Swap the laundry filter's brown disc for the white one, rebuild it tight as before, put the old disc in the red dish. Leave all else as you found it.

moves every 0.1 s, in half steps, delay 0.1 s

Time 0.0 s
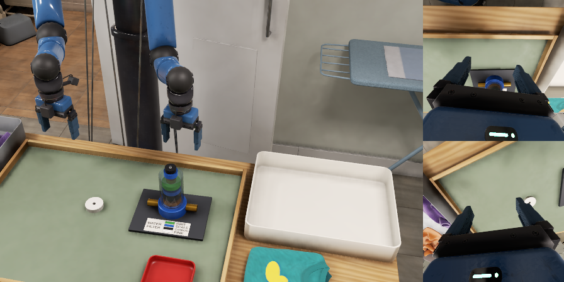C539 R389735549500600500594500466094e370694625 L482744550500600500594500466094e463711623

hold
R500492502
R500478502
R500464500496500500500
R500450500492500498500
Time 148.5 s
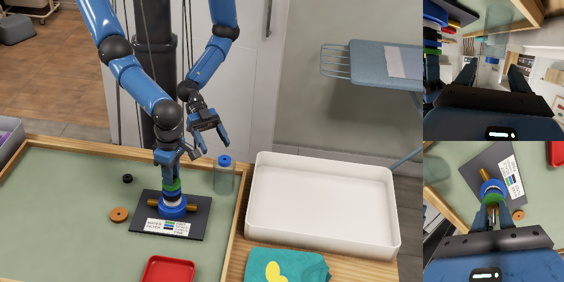C539 R477745510500600500458500409025e433679576 L509746548542534416589500545068e516707668

hold
R500500500
hold
R500498500500492500500
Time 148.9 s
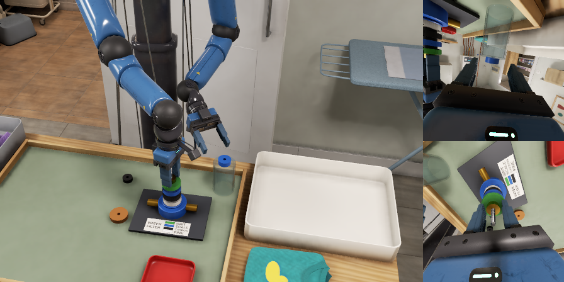C539 R476745510500600500458500409037e433680577 L509746548542534416589500545068e516707668

R500498500500454500500
R500500500500414500500
R500500500500396500500
R500500500500394502500
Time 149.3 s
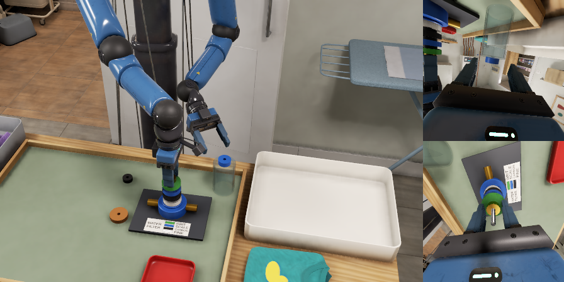C539 R477745510500600500501500400037e433680577 L509746548542534416589500545068e516707668

R500500500500392502500
R500498500502392500500
R500498500502394500500
R500500500500394500500
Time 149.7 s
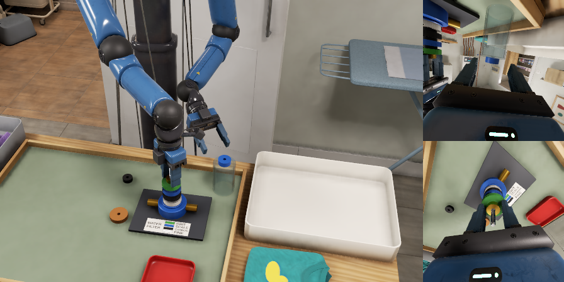C539 R477745509500600500574500433037e433679576 L509746548542534416589500545068e516707668

R500500502500392500500
R498500502500392500500
R500500500500392500500
R500500500500392502500
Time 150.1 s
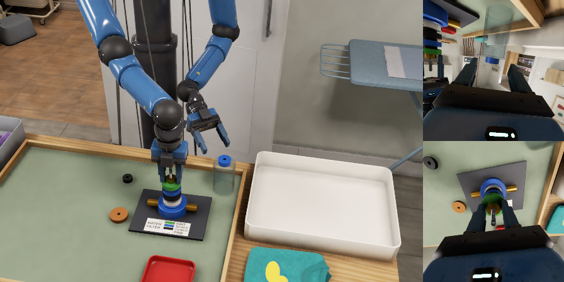C539 R476745510500600500600500509037e433680577 L509746548542534416589500545068e516707668

R500498500500392502500
R500498500502394500500
R500500500502394500500
R500500500500392500500
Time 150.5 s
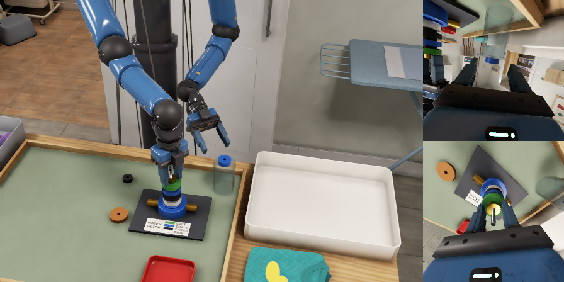C539 R477745509500600500561500579037e433679576 L509746548542534416589500545068e516707668

R500500502500392500500
R500498502500392500500
R500498500500392500500
R500500500500394500500
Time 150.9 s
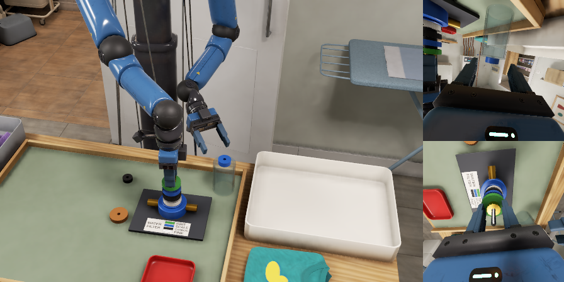C539 R477745510500600500483500599037e433679577 L509746548542534416589500545068e516707668

R500500500500394500500
R500500500500392500500
R500500500500392500500
R500500500500392500500
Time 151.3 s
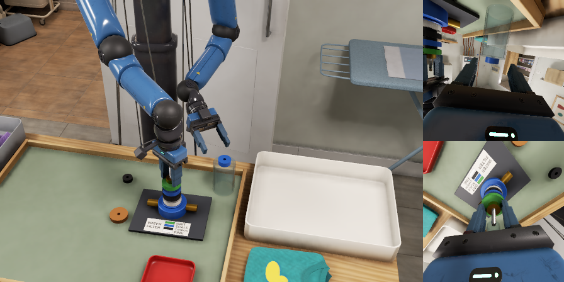C539 R477745510500600500416500555037e433679576 L509746548542534416589500545068e516707668

R500498500500392502500
R500498500500400500500
R500500502500440500500
R498500500500480500500
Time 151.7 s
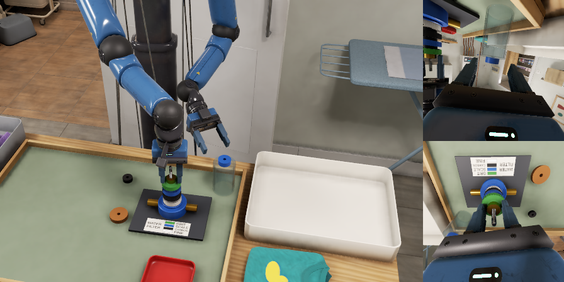C539 R477745509500600500401500483037e433679577 L509746548542534416589500545068e516707668

hold
hold
R500500502500500500463
hold
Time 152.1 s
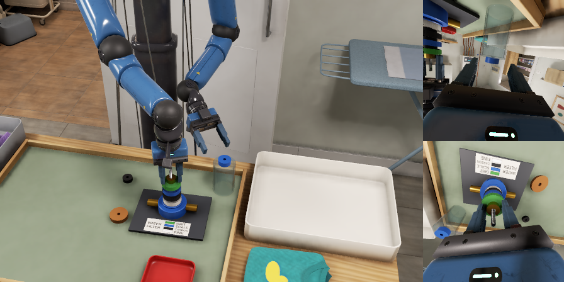C539 R476745509500600500402500479037e433679576 L509746548542534416589500545068e516707668

hold
hold
hold
hold
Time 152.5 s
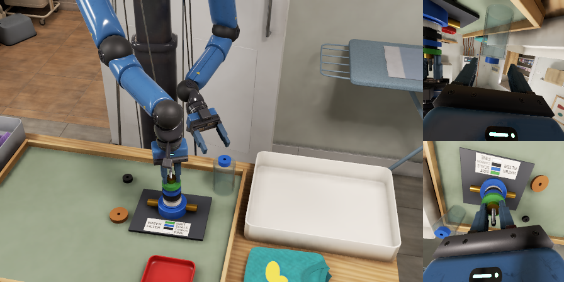C539 R477745510500600500402500479026e433679577 L509746548542534416589500545068e516707668

R500500500500508500500 L500500498
R500500500500546500500 L506500486500498500500
R500500500500584500500 L514500470
R500500500500602500500 L525500452
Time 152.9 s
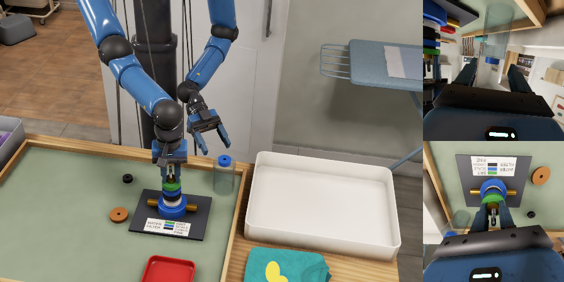C539 R477745510500600500401500513026e433679576 L511747544543534417589500546068e513708666

R500500500498604500500 L529498444
R500500500498604500500 L523498454
R500500500500604500500 L516498470
R500500500500606500500 L510500486
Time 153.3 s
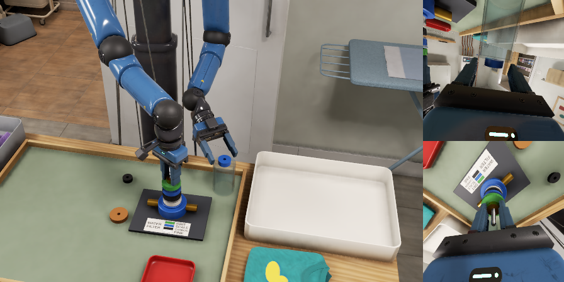C539 R476745510500600500440500580026e433679577 L516746534543534417589500546068e507710660

R500500500500606500500 L502500496
R500500500500606500500
R500500500498604500500
R500500500498604500500
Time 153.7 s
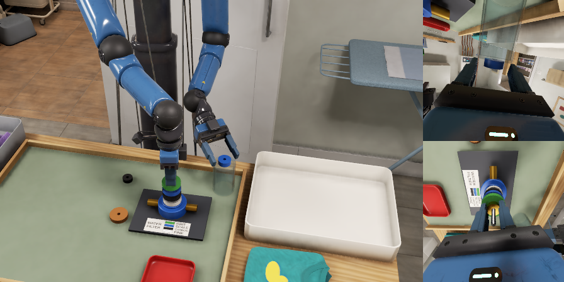C539 R477745510500600500516500599026e433679577 L516746534543534417589500546068e507710659

R500500500500606500500
R500500500498606500500
R500500500498604500500
R500500500498606500500
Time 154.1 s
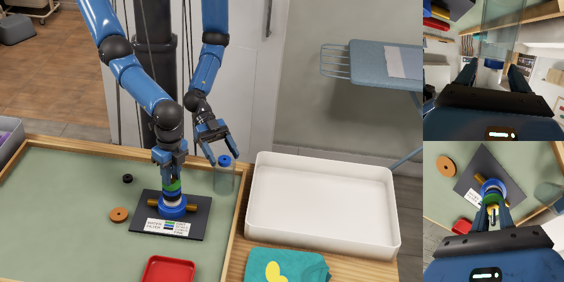C539 R477745510500600500582500557025e433679576 L516746534543534417589500546068e507710659

R500500500498606500500
R500500500498604500500
R500500500498604500500
R500500500498606500500
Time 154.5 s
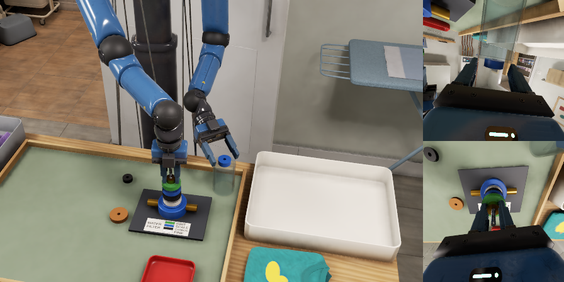C539 R477745510500600500598500480025e433679576 L516746534543534417589500546068e507710659

R500500500498606500500
R500500500498604500500
R500500500498604500500
R500500500498606500500
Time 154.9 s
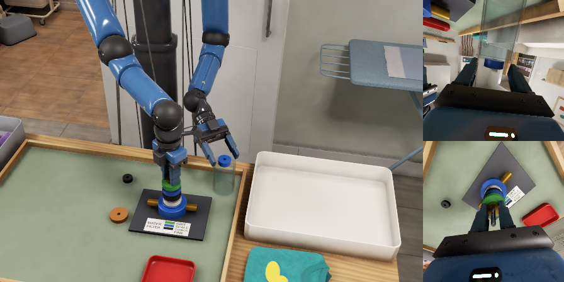C539 R476745510500600500553500415025e433679576 L516746534543534417589500546068e507710659

R500500500498606500500
R500500500498606500500
R500500500498600502500
R500500500500564500500
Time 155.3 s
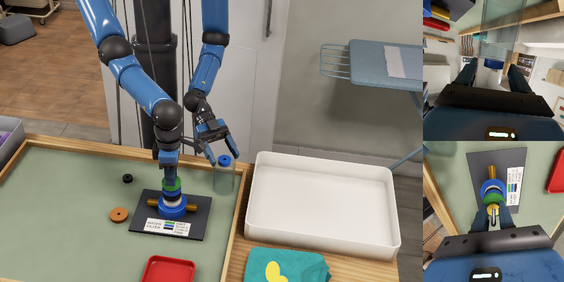C539 R477745510500600500479500402026e433679577 L516746534543534417589500546068e507710659

R500500500500524500500
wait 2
R500500500500504500518 L500500500500500500460
L500500500500500500460
L500498500500500500460
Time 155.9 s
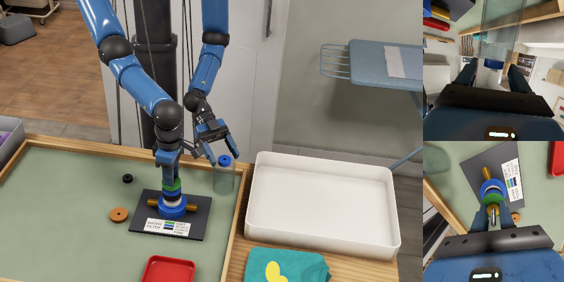C539 R477745510500600500470500405026e433679576 L516747534543534417589500546068e507710659

hold
L500500500500500500460
L500500500500500500460
L500500500500500500460
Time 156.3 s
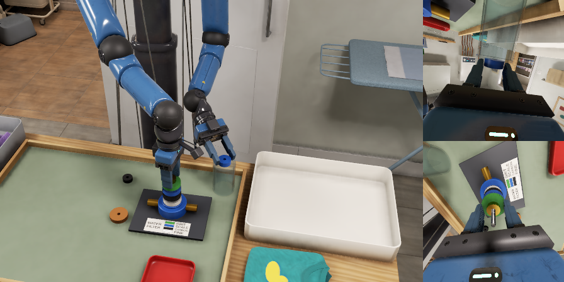C539 R477745510500600500469500405044e433679576 L516746534543534417589500546040e507710659

hold
R500488500
R500472500
R500452500500496500500 L500490500500502502500
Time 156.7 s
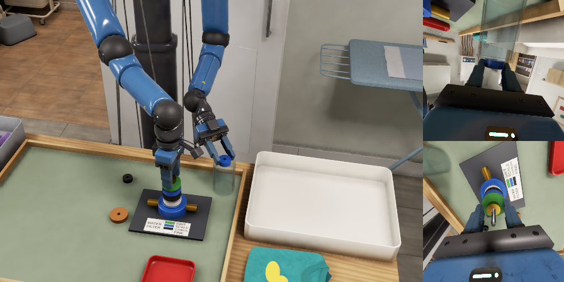C539 R477743510500600500469500405044e433679577 L516746534543534417589500546039e507710659

R500434502500490500500 L500476498500506502500
R492430508500474500500 L498454498500510500500
R478442520500452500500 L496430500500514498500
R462462534500442500500 L496412500500518500500
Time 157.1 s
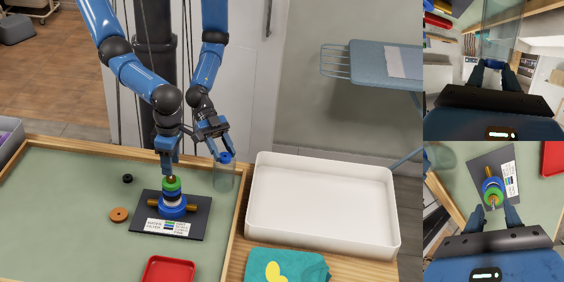C539 R475730511500600500484500401044e432682578 L516739533538535414591500541039e506709663

R447486545500442502500 L494400500498520500500
R435504553496440500500 L490398496498520498500
R425512559488436496500 L486402492500522498500
R419520565484430496500 L474406484500526500500
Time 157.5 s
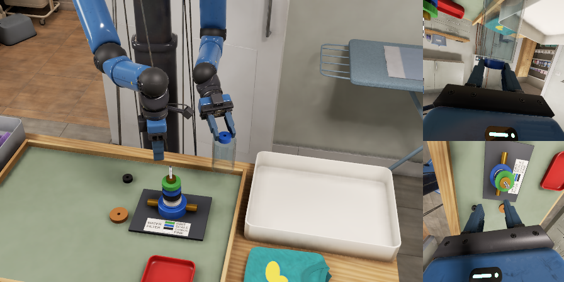C539 R463727521502600496529496405044e421696591 L514718533525535410596500526039e503709664

R419528567486422500500 L458410473498528500500
R423540565494416506500 L442424461498528500500
R431558557504410512500 L427444451500528500500
R443576545510408514500 L419464445500528500500
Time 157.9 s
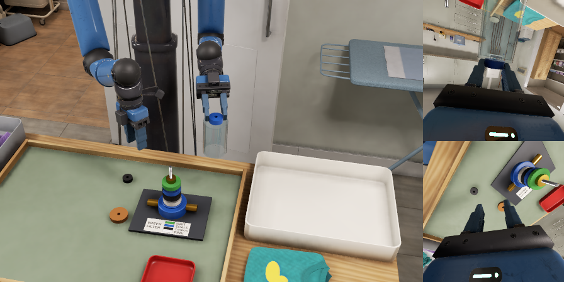C539 R446734536505599491579490439044e409708608 L504700526505534406600500506039e503712652

R458592533512408512500 L415484441500526500500
R472600524510414510500 L415496441500522500500
R486596512506424506500 L423502449500520500500
R494582506502440502500 L436504459500516500500
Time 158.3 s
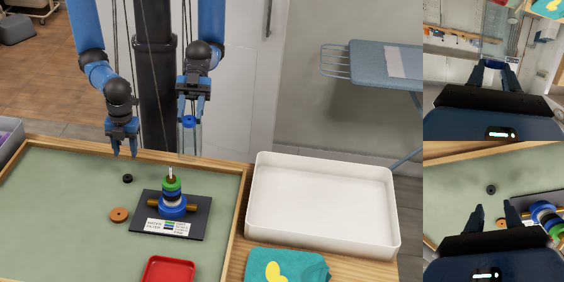C539 R438755542500600500600500502044e405710614 L485696513488534407599500487039e502713637

R498562504500460500500 L456504471500512500500
R500538502498478500500 L474504484
R500516500 L490502496500502500500
R500504500 L498500500
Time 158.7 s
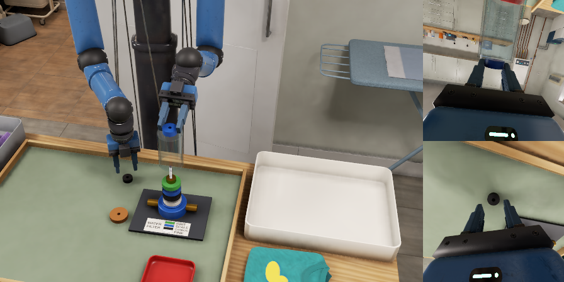C539 R438767543499600500596501528044e404710615 L476697508481535408598500480039e501713632

hold
hold
hold
R500512502502500498500 L498514502
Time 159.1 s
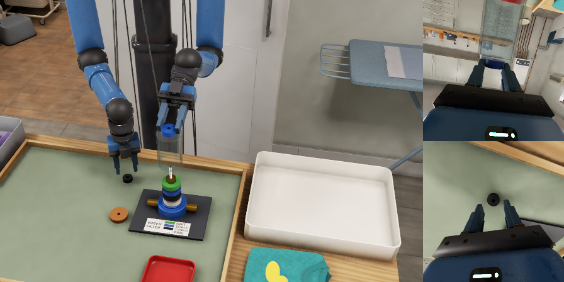C539 R438767543499600500596501528044e404710615 L476697508481535408598500480039e501713632

R500526502 L498530502
R500536502 L500546502
R500538502 L500560502
R498530502 L500570500
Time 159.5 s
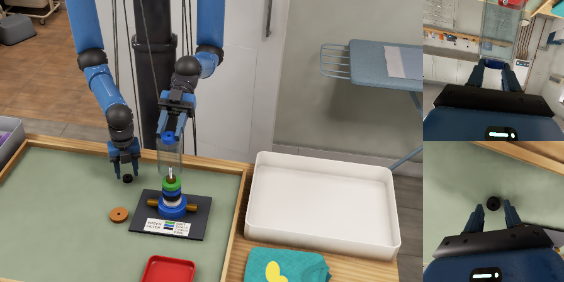C539 R438774543500600501596500528044e404710615 L476708508481535408598500480039e502713636

R500520502 L500572500
R500510500 L500570502
L500564502
L500548502
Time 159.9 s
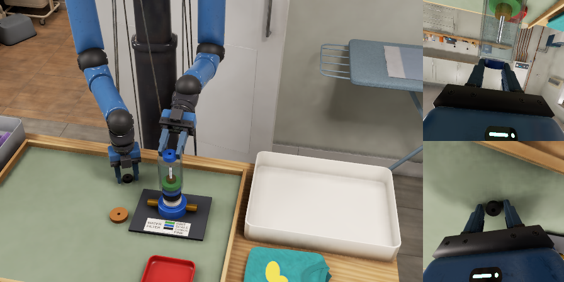C539 R438777543500600500596500528044e404710615 L476723508481534408598500480039e503713639

R500500502 L500532502
L500522502
L500522500
L500524500
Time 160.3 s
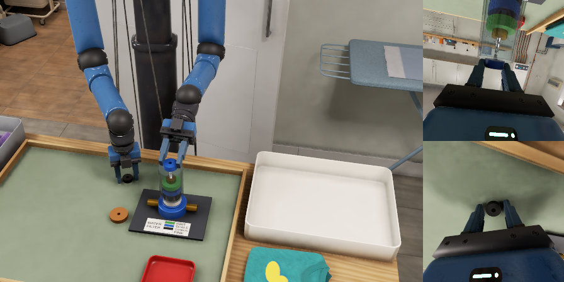C539 R438777543500600500596500528044e404710615 L476729508481535408598500480039e503713640

L500528500
L500524500
L500518502
L500510502
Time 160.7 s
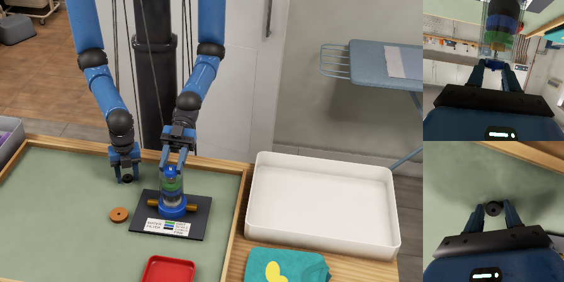C539 R438777543500600500596500528044e404710615 L476735508481535408598500480039e503713640

hold
hold
R500498500500500500460 L500500500500500502531
R500500500500500500460
R500500500500500500460
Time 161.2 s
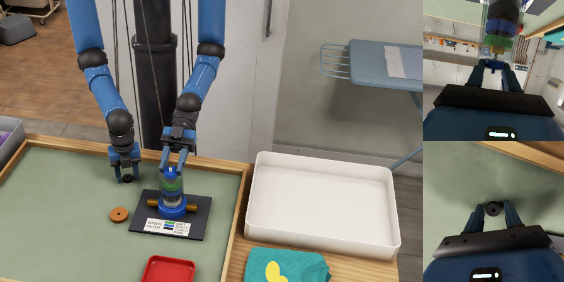C539 R438777543500600500596500528044e404710615 L476735508481534408598500480039e503713640

R500500500500500500463
hold
hold
hold
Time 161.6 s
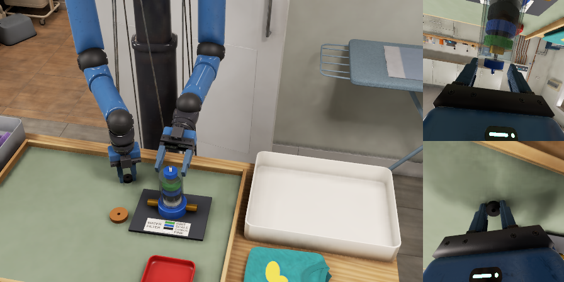C539 R438777543500600500596500528030e404710615 L476736508481534408598501480070e503713640

hold
R500490500 L502498508
R500472500 L504498524
R500450500498482500500 L509500546
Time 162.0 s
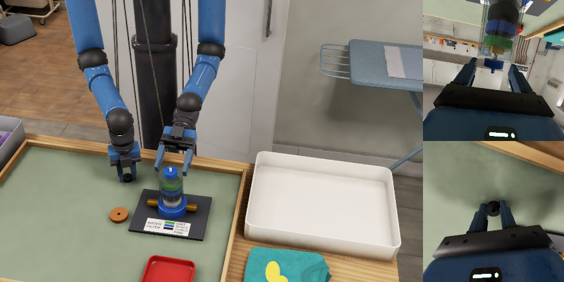C539 R438775543500600500596500528030e404710616 L476735510481534408598501480070e503713643

R500430502498452500500 L513500570
R500412502500426502500 L517498584
R502400500502410502500 L517500586
R506398496500400500500 L515500572
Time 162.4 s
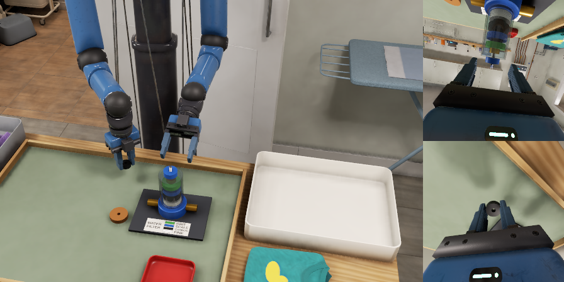C539 R438756543500600499570500572030e404710615 L480735527481534408598501480070e507710659

R512406488494396500500 L509500550
R520416480488394500500 L506502526
R528428474484394500500 L502500510
R536440468482394500500 L500500502
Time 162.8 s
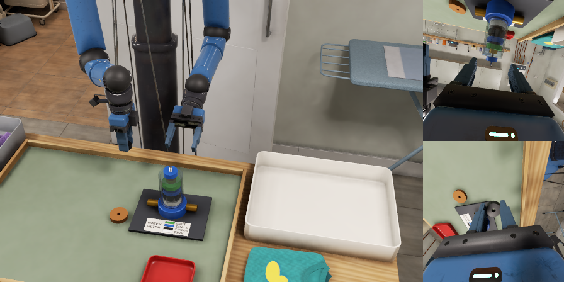C539 R442737540503600492496508600030e407709611 L482735535481534408598501480070e508708667

R546450461484394504500
R557462453490396508500
R567474445498396512500
R571486441506398516500
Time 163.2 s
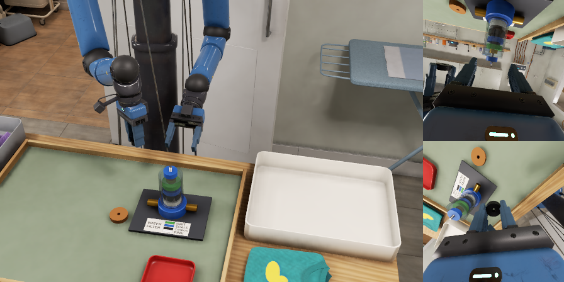C539 R454728529506599489425512565030e415703599 L481735535481534408598501480070e508708667

R573496439512402516500
R573500439514408512500
R569500441508414508500
R561502451500424502500
